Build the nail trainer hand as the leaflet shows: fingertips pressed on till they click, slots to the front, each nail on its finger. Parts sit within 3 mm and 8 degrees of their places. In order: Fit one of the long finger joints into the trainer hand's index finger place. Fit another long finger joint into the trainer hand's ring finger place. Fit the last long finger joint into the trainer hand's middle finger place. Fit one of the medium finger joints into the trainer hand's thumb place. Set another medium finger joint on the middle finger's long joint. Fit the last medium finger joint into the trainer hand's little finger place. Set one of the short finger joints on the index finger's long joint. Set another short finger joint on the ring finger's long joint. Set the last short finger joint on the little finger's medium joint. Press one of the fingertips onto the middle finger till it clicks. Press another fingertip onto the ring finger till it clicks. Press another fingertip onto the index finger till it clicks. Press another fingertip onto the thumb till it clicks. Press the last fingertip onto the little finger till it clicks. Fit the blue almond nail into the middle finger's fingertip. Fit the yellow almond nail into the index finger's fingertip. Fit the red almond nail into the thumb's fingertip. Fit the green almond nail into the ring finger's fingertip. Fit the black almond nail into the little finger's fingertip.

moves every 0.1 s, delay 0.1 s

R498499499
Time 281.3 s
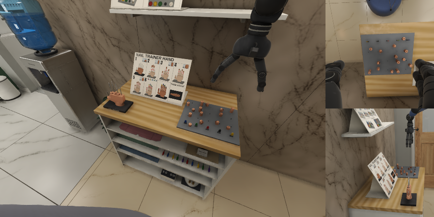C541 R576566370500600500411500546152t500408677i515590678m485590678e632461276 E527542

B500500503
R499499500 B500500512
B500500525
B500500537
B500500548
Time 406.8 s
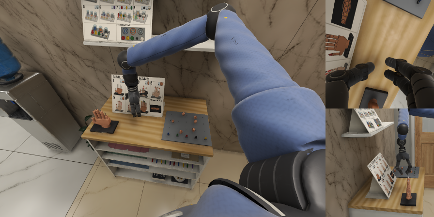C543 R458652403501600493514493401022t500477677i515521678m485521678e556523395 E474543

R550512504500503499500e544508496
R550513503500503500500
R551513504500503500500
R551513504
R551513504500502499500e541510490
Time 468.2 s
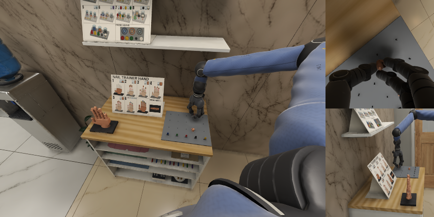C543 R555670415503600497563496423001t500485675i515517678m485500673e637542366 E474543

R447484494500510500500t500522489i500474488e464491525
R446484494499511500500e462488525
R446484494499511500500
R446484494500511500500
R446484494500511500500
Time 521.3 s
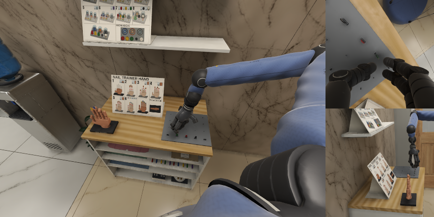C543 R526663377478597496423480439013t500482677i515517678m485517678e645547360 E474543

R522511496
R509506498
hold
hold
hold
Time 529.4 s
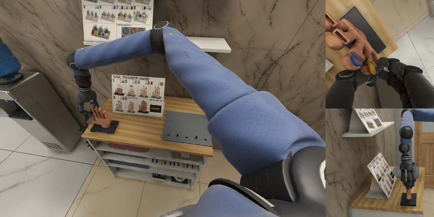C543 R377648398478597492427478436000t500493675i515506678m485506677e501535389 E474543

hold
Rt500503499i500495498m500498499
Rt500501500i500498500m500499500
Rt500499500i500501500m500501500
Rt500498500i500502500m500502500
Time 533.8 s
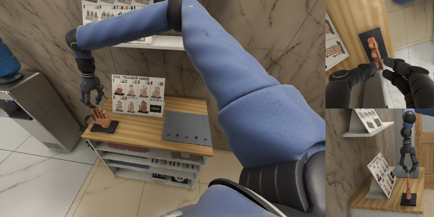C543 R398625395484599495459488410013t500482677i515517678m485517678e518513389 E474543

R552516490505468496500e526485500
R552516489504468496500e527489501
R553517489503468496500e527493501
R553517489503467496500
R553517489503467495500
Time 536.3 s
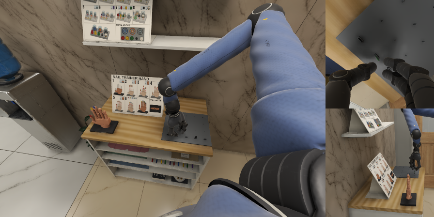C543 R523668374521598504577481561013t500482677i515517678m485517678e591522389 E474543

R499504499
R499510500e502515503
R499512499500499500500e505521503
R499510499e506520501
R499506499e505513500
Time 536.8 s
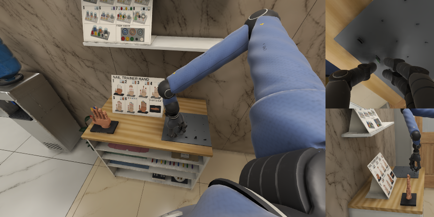C543 R523673374522598504577481561013t500482677i515517678m485517678e591529390 E474543

hold
hold
Rt500504500i500496500m500497500
Rt500505500i500495500m500496500
Rt500505500i500495500m500496500
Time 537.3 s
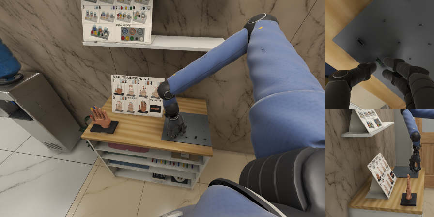C543 R523673374521598504577481561009t500484677i515515678m485516678e591530390 E474543

Rt500505500i500495500m500496500
Rt500505500i500495500m500496500
Rt500504500i500495500m500496500
Rt500503500m500495500
Rt500502499i500498499m500499500
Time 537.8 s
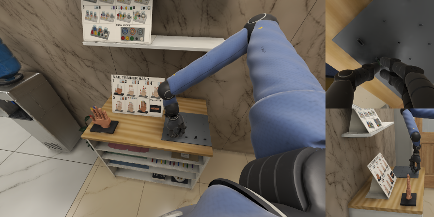C543 R523673374521598504577481561000t500491677i515508678m485510678e591530390 E474543

Rt500505498i500496498m500498499
R500497499t500507497i500494497m500497498
R500495499
R499491498t500506497i500494497m500496498
R499488498
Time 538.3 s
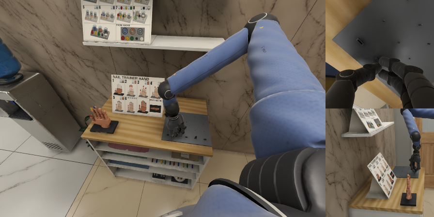C543 R523672374521598504577481561000t500493676i515507678m485507677e592529390 E474543

R499484499i500494498m500497499
R499482499t500505498
R499487499
hold
hold
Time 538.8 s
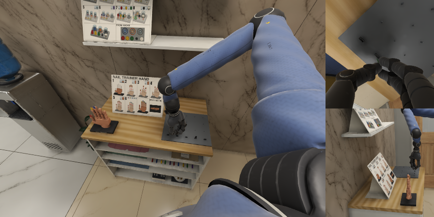C543 R523666374521598504577481561000t500493676i515507678m485507677e594525389 E474543

hold
R494493499
R486488500
R471484503
R458483505e462488508
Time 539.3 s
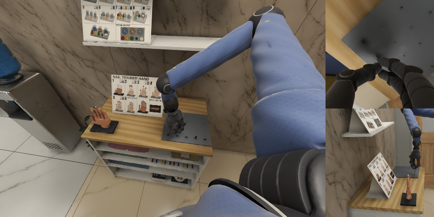C543 R520663375521598504577481561000t500493676i515507678m485507677e591524389 E474543

R450483506e455487509
R448483507500501500500e455489507
R449482507e457490505
R450482507e459491503
R450482506e459492502
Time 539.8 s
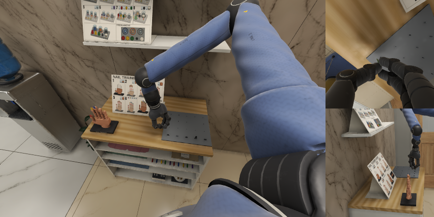C543 R496655378522597504577480560000t500493676i515507678m485507677e568517393 E474543

R449482506e454483498
R449482507e451475494
R448482507e453480493
R449482506e458490494
R449482507e460494494
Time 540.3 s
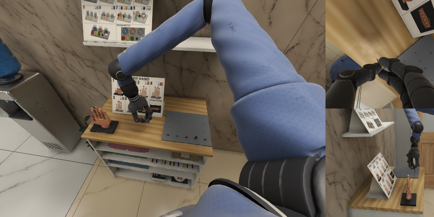C543 R466645383522597504577480560000t500493676i515507678m485507677e537506390 E474543

R450482507e460495493
R450482507
R449482506e457495490
R449482506e451484482
R449482506e451483479
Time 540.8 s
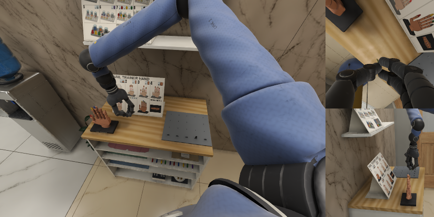C543 R438636387522598503577481560000t500493676i515507678m485507677e513500383 E474543

R449482506501501500500e455492481
R449482507e457501484
R450483507e457503483
R452486507e457505482
R456490506e459507482
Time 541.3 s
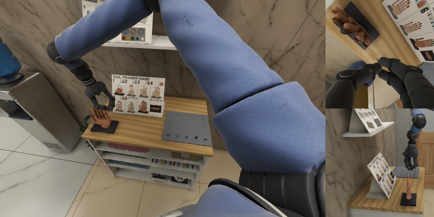C543 R414628391522597503578481559000t500493676i515507678m485507677e495498375 E474543

R468498503
R482505501
R493506500
hold
hold
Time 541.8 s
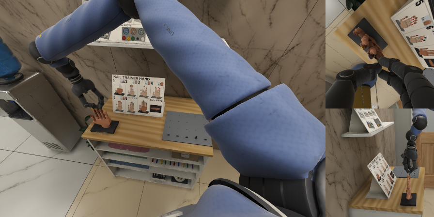C543 R400627393522597503578480559000t500493676i515507678m485507677e481501370 E474543

hold
Ri500493497
hold
R499500498501500500500
R499502497502500500500
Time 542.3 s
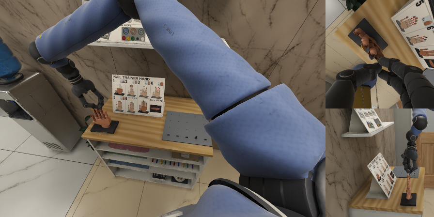C543 R400628393522598504578480559000t500493676i515507678m485507677e481501370 E474543

R498504496503499499500
R499504497
R499504498
R500504499500499500500
hold
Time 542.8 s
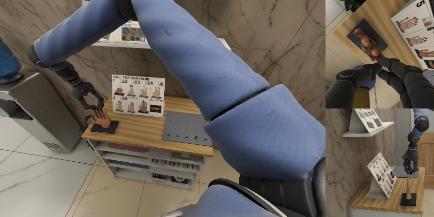C543 R399630392523597507577478560000t500493676i515507678m485507677e480502369 E474543

R500500498
hold
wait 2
R500499498t500504498i500495498m500498499
Rt500501500i500498500m500499500
Rt500499500i500501500m500501500
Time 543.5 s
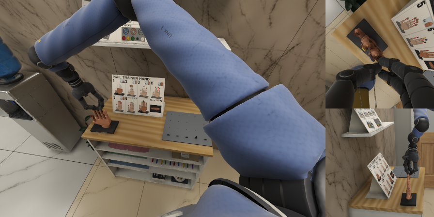C543 R399630392522597507577478560000t500493676i515507678m485507677e480502369 E474543

Rt500498500i500502500m500502500
Rt500497500i500504500m500504500
Rt500496500i500505500m500505500
Rt500492500i500507500m500505501
Rt500494500m500504501
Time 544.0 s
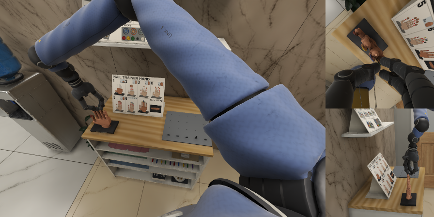C543 R399631392522597507577478560000t500489676i515510678m485510677e480502369 E474543

Rm500503501
hold
Rm500502500
Rm500501500
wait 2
R502493498t500498500i500502500m500502500
R508489497
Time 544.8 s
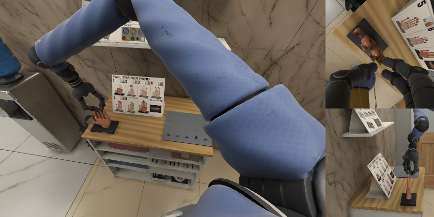C543 R400630392523597507577478560009t500484676i515515678m485515678e480502369 E474543

R524494495
R539503493
R549509492
R553511491499500500500
R555512490
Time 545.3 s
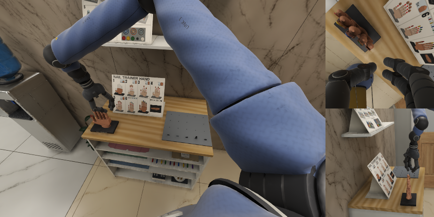C543 R417631389522597507577478560013t500482676i515517678m485517678e494498375 E474543

R554512490
R553513490499501500500e543503515
R553513490e543502513
R554512490
R554512490
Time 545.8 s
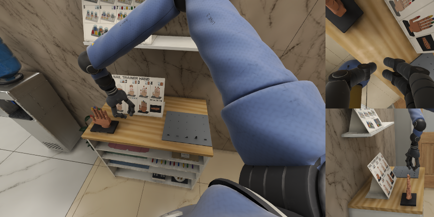C543 R447639385521597506577479560013t500482676i515517678m485517678e519498384 E474543

R554513491
R554513491
R554512490e544506506
R554512490e545506504
R553512490499500500500e547509503
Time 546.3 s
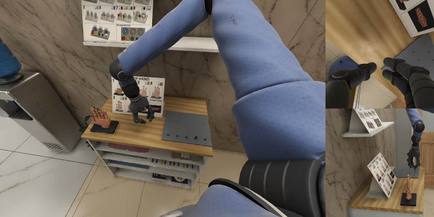C543 R476646381522597506577479560013t500482676i515517678m485517678e543501389 E474543

R553512490e548508501
R554512491
R554512491
R554512491
R553512490e550512494
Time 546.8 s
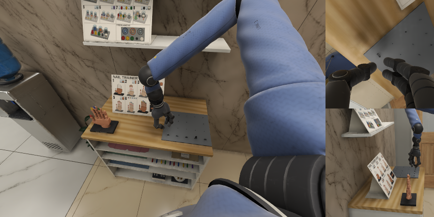C543 R508654376521598505577480560013t500482676i515517678m485517678e574506388 E474543

R554512490e551511491
R554512490499501499500
R553512490
R553512491
R551511491e556517480
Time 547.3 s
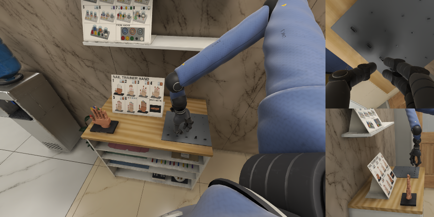C543 R537662372521598504578481560013t500482676i515517678m485517678e604514382 E474543

R548511491e555520478
R536511493e547527481
R522511495e537530486
R510507497e519521493
hold
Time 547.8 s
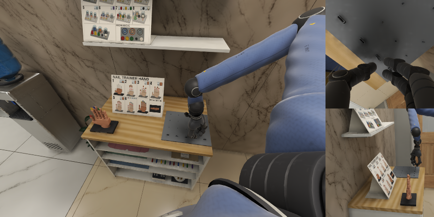C543 R553668370521598504578481560013t500482676i515517678m485517678e624525373 E474543

hold
hold
R499504499500499500500e505509499
R499510499e506516500
R499512499e504518501
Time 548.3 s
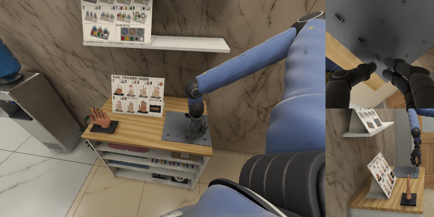C543 R553670370522598504577481561013t500482676i515517678m485517678e624528374 E474543

R500510499e504515500
Re505510498
R499500499
hold
Rt500503500i500497500m500496500
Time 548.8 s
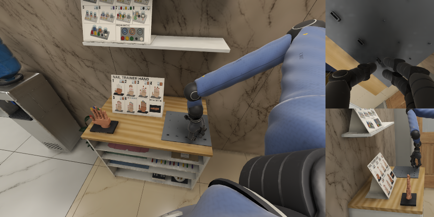C543 R553673370522598504577480561013t500482676i515517678m485517678e624532375 E474543

R500499498t500504500i500496500
Rt500504500m500496500
Rt500504500i500496500m500495500
Rt500504500i500496500
Rt500504500i500496500m500495500
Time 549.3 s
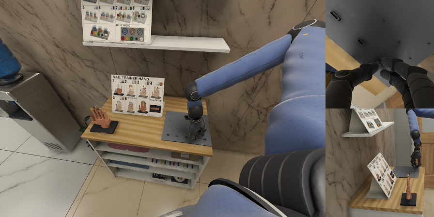C543 R553673370521598504577481561001t500488676i515512678m485511678e625532375 E474543

Rt500504500i500496500m500496500
Rt500501500i500499500m500501500
Rt500502499i500498499m500498499
R499497499t500505498i500496498m500496498e506505497
R499495499t500507497i500494498m500494498e510509495
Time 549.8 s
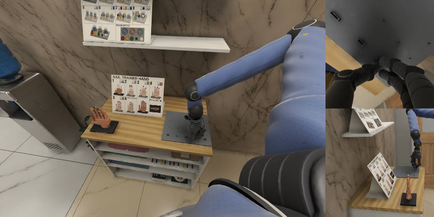C543 R553673370522598504577480561000t500491676i515509677m485508678e625532375 E474543

R500492499e510508494
R500488499e511505493
R499483499
R499482499m500496499
R499487499
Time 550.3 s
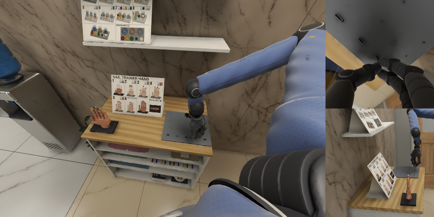C543 R553668370521598504577481561000t500493675i515507677m485505677e628534372 E474543

hold
hold
hold
R493494500
R484489501
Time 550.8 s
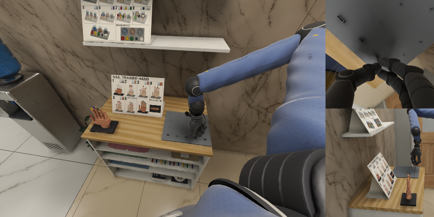C543 R553666370522598504577481561000t500493675i515507677m485505677e629533372 E474543

R469486503
R457486505
R449486507e450484525
R447486507e447484523
R447486506e450485519
